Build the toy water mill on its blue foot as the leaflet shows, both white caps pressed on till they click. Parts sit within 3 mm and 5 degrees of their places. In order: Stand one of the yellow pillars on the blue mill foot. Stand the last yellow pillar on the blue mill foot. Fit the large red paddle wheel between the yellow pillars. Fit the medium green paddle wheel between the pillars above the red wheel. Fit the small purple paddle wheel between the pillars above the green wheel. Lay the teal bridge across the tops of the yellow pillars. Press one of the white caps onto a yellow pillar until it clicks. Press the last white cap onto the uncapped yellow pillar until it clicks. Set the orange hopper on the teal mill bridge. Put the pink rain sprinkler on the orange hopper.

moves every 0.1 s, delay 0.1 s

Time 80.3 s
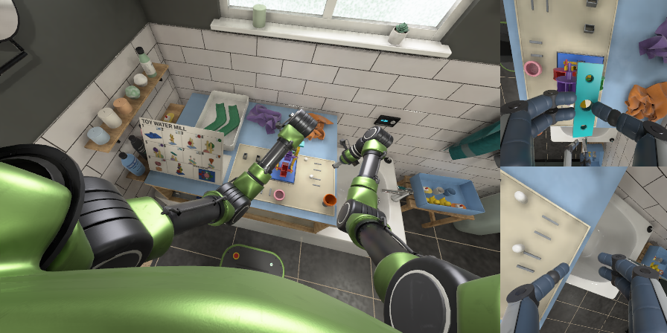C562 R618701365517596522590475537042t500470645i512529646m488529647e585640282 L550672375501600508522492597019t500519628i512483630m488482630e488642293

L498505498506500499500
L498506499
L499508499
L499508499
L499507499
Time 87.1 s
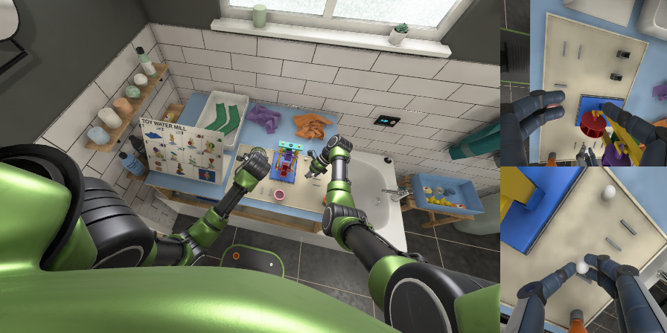C562 R585716358507599510586489550009t500483645i512510647m488508647e574644279 L512689352501598518511483598048t500533630i512468631m488468631e456656260

R465436487507521503500t500514494m500486494
R458438494504520503500
R454440502500519502500t500514495
R450443508498517501500
R448445514496517501500
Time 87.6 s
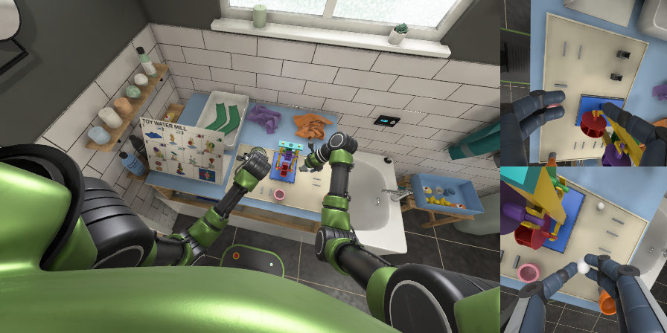C562 R573692354507598517596489524008t500484645i512510646m488508647e568651266 L512689353501598518511482598048t500533630i512468631m488468631e456656261

R448448519495516501500
R448452526493516501500
R450458534492516501500
R456469542492515501500
R464479545493514501500
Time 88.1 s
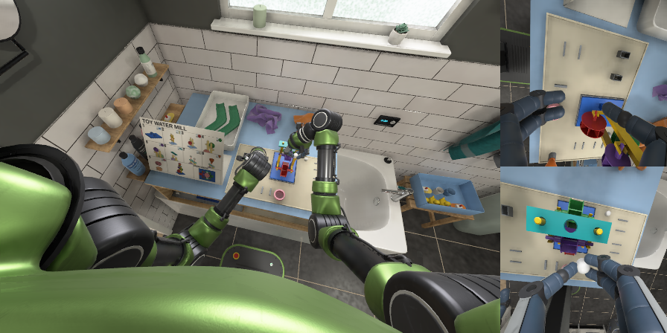C562 R553672362510599508599490503008t500484645i512510646m488508647e563646278 L512689353501598518511482598048t500533630i512468631m488468631e456656261

R475489539495511501500
R484495529497507501500
R492498517499504500500
R497499508
hold
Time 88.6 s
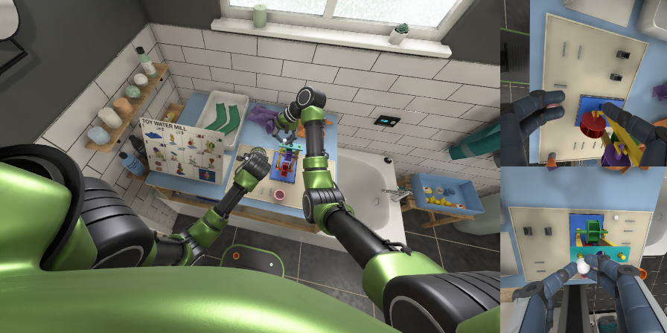C562 R543667376510600499599490489008t500484645i512510646m488508647e559636292 L512689352501598518511482598048t500533630i512468631m488468631e456656260

R500500500
hold
hold
hold
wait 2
R500501498499500497500
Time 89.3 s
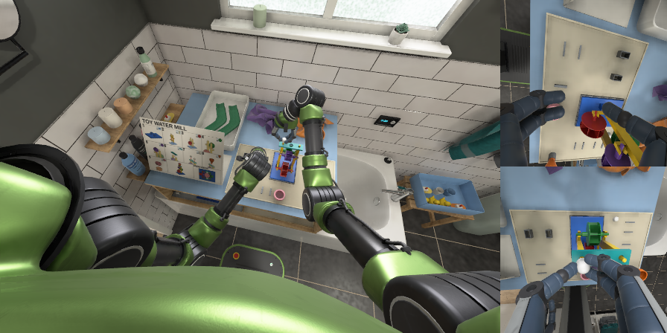C562 R542667377510600499599490489008t500484645i512510646m488508647e559636293 L512689352501598518511482598048t500533630i512468631m488468631e456656260

R500503498499500495500
R499505498499500494500
R499507499
R499507499
R500508499
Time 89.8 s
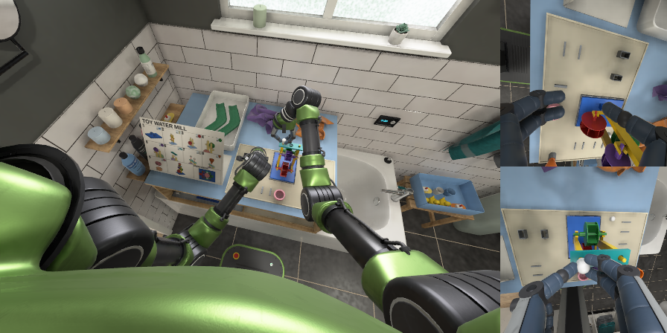C562 R542669377515599498598485489008t500484645i512510646m488508647e557636293 L512689352501598518511482598048t500533630i512468631m488468631e456656260

R500507498
R500508498
R500507499
R500506499
hold
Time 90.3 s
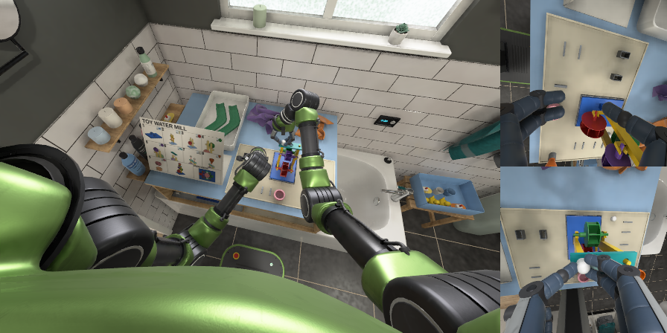C562 R542672377515599498598484489007t500484645i512510646m488508647e557636293 L512689353501598518511482598048t500533630i512468631m488468631e456656260

hold
R501504499t500512495m500485493
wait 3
Rt500507498i500494498m500491497
R501503498t500501500i500499500m500499500
Rt500499500i500501500m500501500
Rt500497500i500502500m500502500
Rt500496500i500503499m500503499
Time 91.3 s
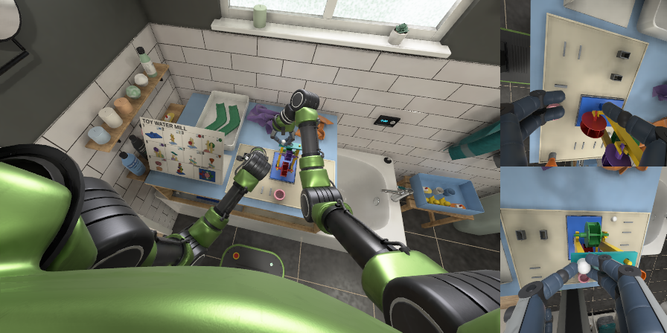C562 R542672378515599498598485489010t500485644i512512647m488511648e557636293 L512689353501598518511482598048t500533630i512468631m488468631e456656261

R500501499t500491501i500509500m500510499
R499496499t500479502i500520500m500522499
R499490500t500476502i500516500m500518499
R502486507500501500500t500478501i500510500m500511500
R508486517501503500500t500495500i500502500m500502500
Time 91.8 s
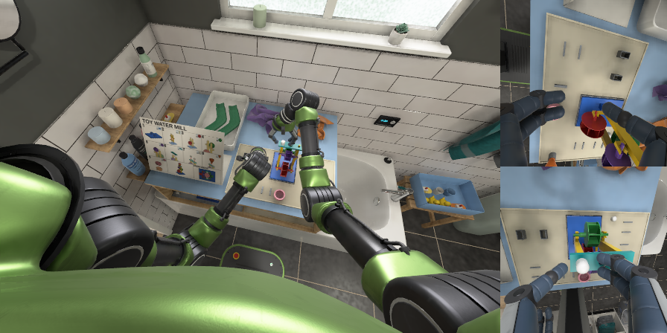C562 R542671377515599498598485489047t500464645i512529646m488529646e557636293 L512689353501598518511482598048t500533630i512468631m488468631e456656261

R520498526503506501500t500506500
R532514531504508501500t500510500
R542531528505509501500
R548541522505509501500
R550548514506509501500
